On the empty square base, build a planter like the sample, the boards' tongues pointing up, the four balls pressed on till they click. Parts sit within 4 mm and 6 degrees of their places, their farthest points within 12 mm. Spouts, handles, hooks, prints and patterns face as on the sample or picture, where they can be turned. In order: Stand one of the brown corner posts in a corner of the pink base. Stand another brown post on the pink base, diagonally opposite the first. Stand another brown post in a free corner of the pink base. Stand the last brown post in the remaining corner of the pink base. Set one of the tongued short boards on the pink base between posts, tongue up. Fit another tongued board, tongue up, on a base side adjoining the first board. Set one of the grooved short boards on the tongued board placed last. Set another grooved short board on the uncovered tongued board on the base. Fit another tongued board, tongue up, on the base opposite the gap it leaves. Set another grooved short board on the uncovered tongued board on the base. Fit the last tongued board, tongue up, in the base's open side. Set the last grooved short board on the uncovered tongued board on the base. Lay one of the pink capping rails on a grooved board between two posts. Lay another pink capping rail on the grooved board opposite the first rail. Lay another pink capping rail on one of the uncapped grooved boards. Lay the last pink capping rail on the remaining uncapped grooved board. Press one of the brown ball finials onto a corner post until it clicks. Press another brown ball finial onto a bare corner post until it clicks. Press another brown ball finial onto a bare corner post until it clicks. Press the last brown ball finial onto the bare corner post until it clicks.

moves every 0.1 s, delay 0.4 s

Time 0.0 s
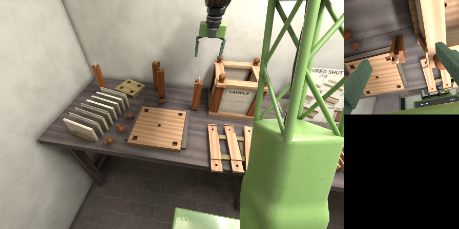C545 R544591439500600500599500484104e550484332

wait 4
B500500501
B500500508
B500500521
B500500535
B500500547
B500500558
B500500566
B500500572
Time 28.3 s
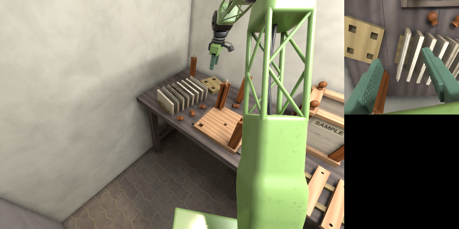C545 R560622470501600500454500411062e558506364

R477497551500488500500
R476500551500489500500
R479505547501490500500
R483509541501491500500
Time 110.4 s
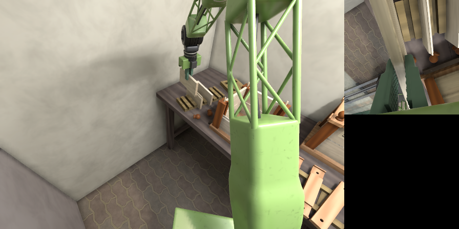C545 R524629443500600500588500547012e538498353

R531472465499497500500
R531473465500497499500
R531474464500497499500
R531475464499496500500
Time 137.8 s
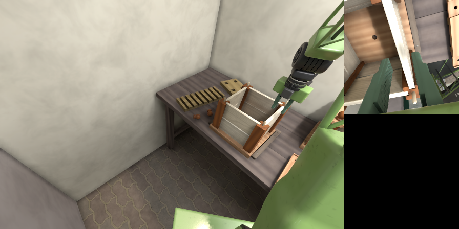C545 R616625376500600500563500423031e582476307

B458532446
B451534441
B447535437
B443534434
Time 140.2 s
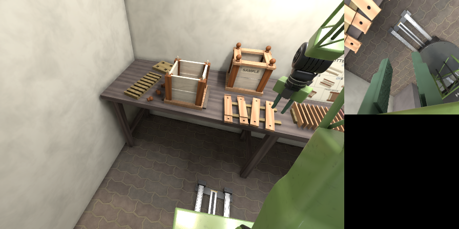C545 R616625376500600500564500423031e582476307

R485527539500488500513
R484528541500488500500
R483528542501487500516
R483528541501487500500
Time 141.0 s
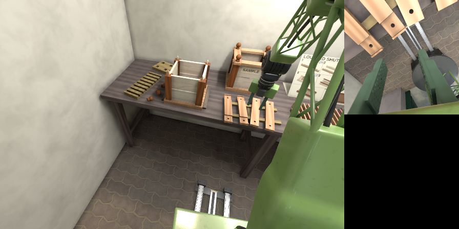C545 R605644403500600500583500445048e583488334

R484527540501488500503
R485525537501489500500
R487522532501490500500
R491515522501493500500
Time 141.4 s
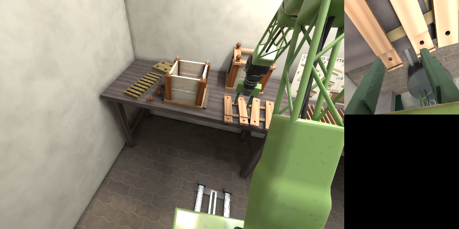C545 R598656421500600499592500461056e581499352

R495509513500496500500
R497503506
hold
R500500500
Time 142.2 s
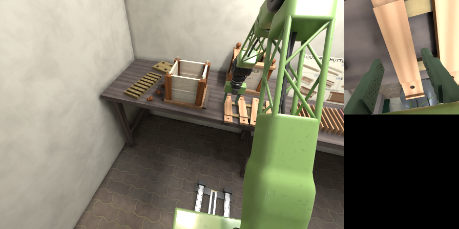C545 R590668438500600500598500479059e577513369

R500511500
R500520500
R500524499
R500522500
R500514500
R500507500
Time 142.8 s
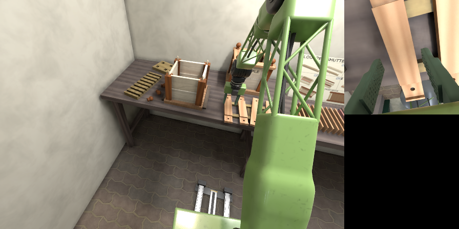C545 R590670438500600500598500479059e577514371

hold
hold
R500499500500500500473
hold
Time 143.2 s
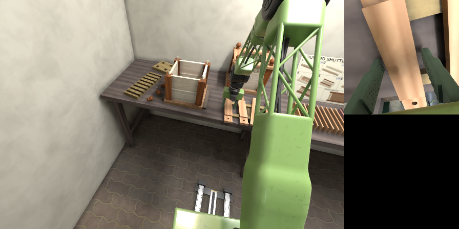C545 R590679438500600500598500479059e578519375

R500500500
hold
hold
hold
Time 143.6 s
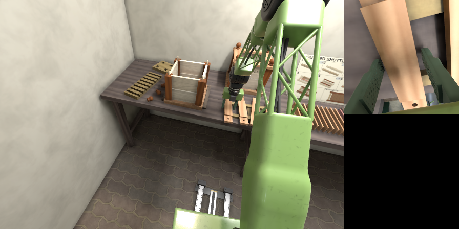C545 R590679438500600500598500479057e578520376

hold
hold
R500494500
R500486500
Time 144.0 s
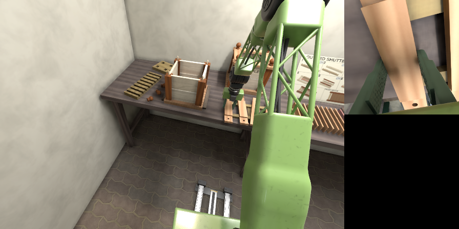C545 R590679438500600500598500479046e578520376

R499472500
R499461500500499500500
R497452501500498500500
R494448501500496500500
R490447502500494500500
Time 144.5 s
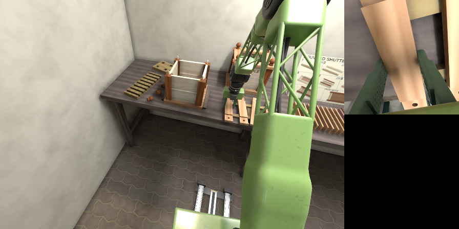C545 R590677438500600500598500479046e578518374

R487448503500492500500
R482451504500489500500
R477453505500486500500
R472459506499484500500
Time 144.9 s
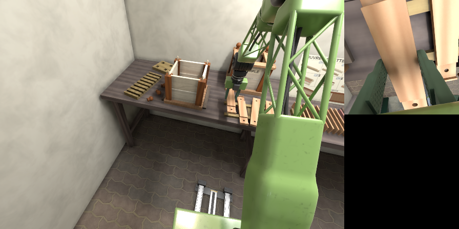C545 R589657438500600500598500482046e575507363

R471467507499482500500
R470475507500482500500
R470480506500482500500
R469485506500481501500
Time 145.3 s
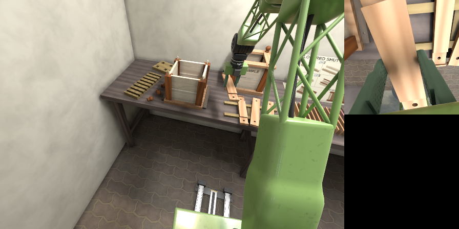C545 R581636440501600500600499498046e569498352

R469488507500481501500
R470491507500482500500
R469494507500482500500
R470496507500482500500
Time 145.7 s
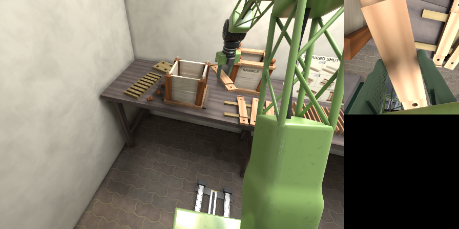C545 R568624442501600500597499525046e561494348

R469496506500481500500
R469497506500481500500
R469497506500482501500
R470498507500482501500
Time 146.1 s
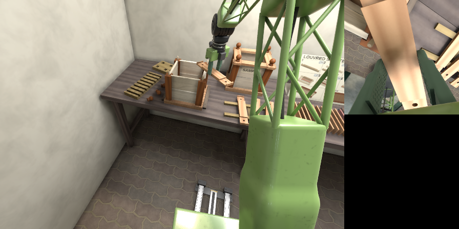C545 R555620445501600500586500551046e554494348

R470498507500482500500
R469500507500482500500
R469500506500481501500
R470503506500482501500
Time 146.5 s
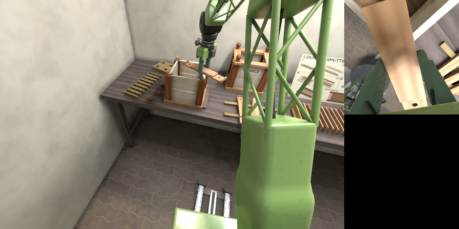C545 R542618448500600500569500573046e548495349

R472505506501483500500
R480508505501488500500
R488508502500493500500
R496506501
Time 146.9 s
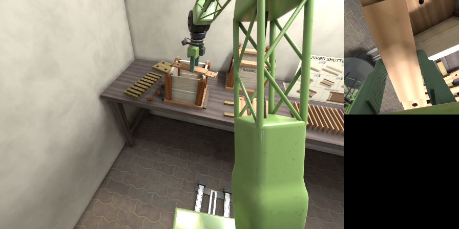C545 R528618451500600500546500589046e541497352

hold
hold
R500504500
R500509500
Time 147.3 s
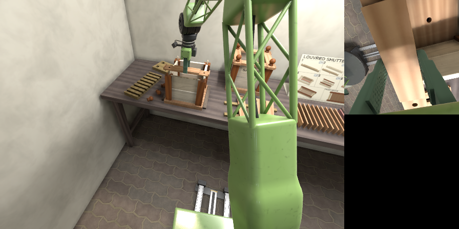C545 R519621453500600500528500596046e536499354

R500511500
R500511500
R500511500
R500512500
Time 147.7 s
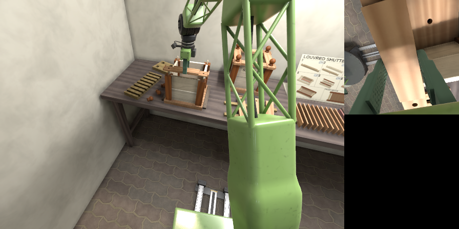C545 R519622453500600500528500596046e536500355

R500512500
R500511500
hold
hold
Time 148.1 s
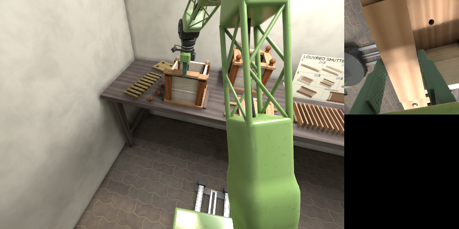C545 R519627453500600500528500596046e536501357

hold
R500503500500500500518
hold
hold
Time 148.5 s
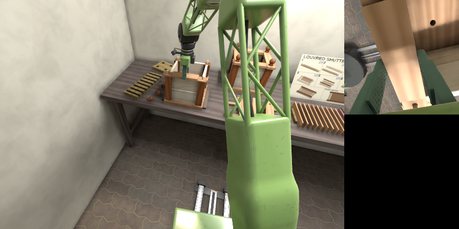C545 R519631453500600500528500596046e535503358

hold
hold
hold
hold
hold
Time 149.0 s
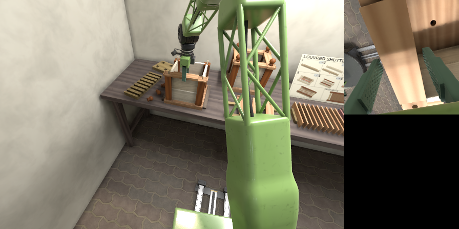C545 R519632453500600500528500596064e535503359

R500493500
R500484500
R502471499
R505462499500502500500
R513458497500506500500
R522463495500511500500
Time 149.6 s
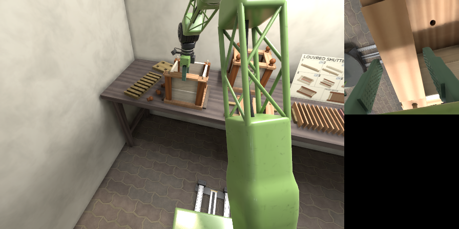C545 R519629453500600500528500596064e535503358

R533476493500515500500
R539489492500518500500
R542501492500519500500
R542508492500519500500
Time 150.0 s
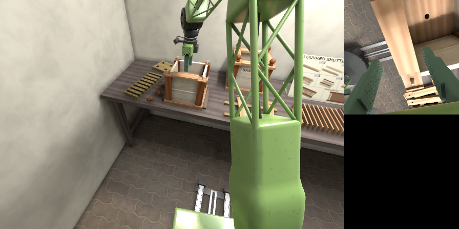C545 R523614452500600500534500594064e538497352

R542515492500519500500
R542519492499519500500
R542522492500519500500
R542524492500519500497
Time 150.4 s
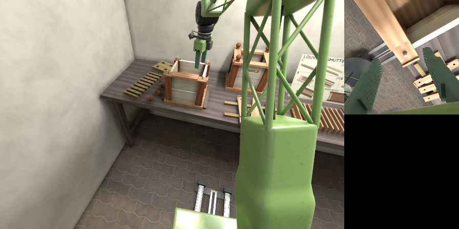C545 R540610449500600500558500582064e546493346

R542526491500519499500
R542527492500519499500
R542528491500519500500
R542529491500519500500
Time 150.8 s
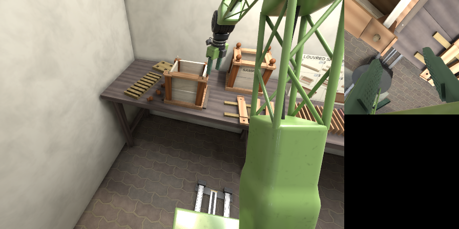C545 R558618445500600500579500562064e555493347

R542531492500519500500
R542532492500519500500
R542533491500519500500
R541534492500519499500
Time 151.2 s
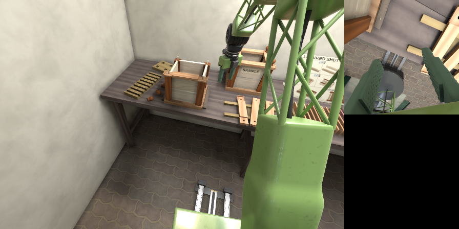C545 R576630442500600500593500537061e564496350

R540537492500519499500
R538539492500518500500
R533539494500515500500
R525537495500511500500
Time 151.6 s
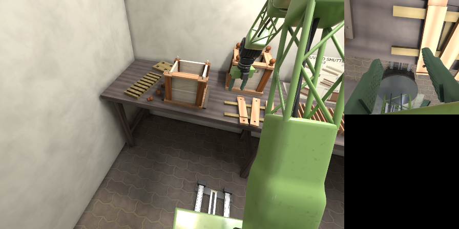C545 R594645438500600500600500509061e576501355

R514528497500506500500
R506518499500503500500
R502508500
hold
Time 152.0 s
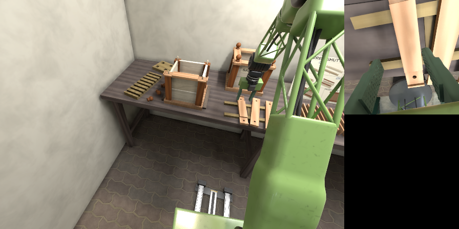C545 R610661435500600500599500484061e587509362

hold
hold
hold
R499505499
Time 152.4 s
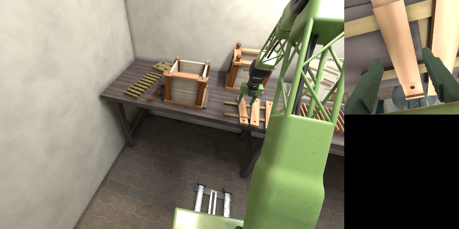C545 R612668435499600500598501480061e591514367

R499511499
R499520500
R500524501
R500521501
R500514500
R500506500
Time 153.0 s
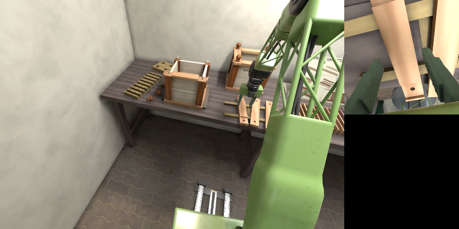C545 R612670434500600500598500480061e591515368

hold
hold
R500500499500500500471
hold
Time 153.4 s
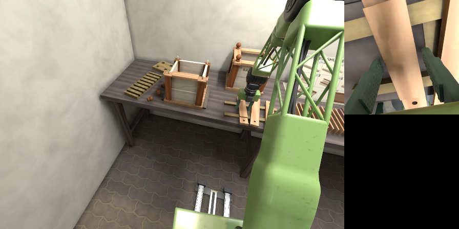C545 R612679435500600500598500480061e593520372

R500500500
hold
hold
hold
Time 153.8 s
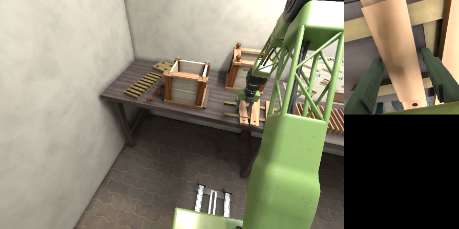C545 R612679434500600500598500480056e593520373

hold
hold
R500494500
R500486500
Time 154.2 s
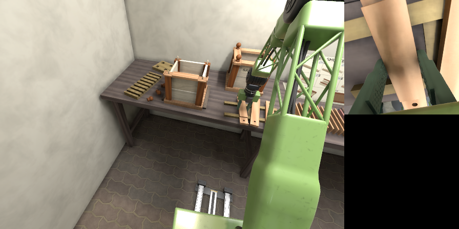C545 R612679435500600500598500480046e593520373

R500472500
R499460501
R498451501500501500500
R497448503500502500500
R494447505500503500500
